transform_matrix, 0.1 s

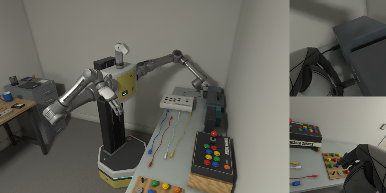R 381 -380 334, 18 18 -97, 94 -33 12, 104, tips 9 -10 133, 25 112 135, 7 113 135, -11 113 131. L 568 630 33, 28 11 -95, 34 -94 -1, 0, tips 18 -41 123, 20 -59 124, 7 -49 69, -11 -46 61. Base. Camera 1080 -1024 904, -53 71 -47, 80 60 -1
right matrix: 0.298 0.937 0.181 0.381 0.928 -0.329 0.176 -0.380 0.224 0.116 -0.968 0.334; gripper: 0.104; thumb: 0.009 -0.010 0.133; index: 0.025 0.112 0.135; middle: 0.007 0.113 0.135; ring: -0.011 0.113 0.131
left matrix: 0.898 0.339 0.281 0.568 0.321 -0.941 0.109 0.630 0.301 -0.007 -0.953 0.033; gripper: 0.000; thumb: 0.018 -0.041 0.123; index: 0.020 -0.059 0.124; middle: 0.007 -0.049 0.069; ring: -0.011 -0.046 0.061
base: 0.000 0.000 0.000

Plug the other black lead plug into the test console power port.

left matrix: 0.898 0.338 0.282 0.573 0.321 -0.941 0.108 0.632 0.302 -0.007 -0.953 0.033; thumb: 0.019 -0.052 0.119; index: 0.021 -0.049 0.119; middle: 0.007 -0.049 0.068; ring: -0.011 -0.047 0.060
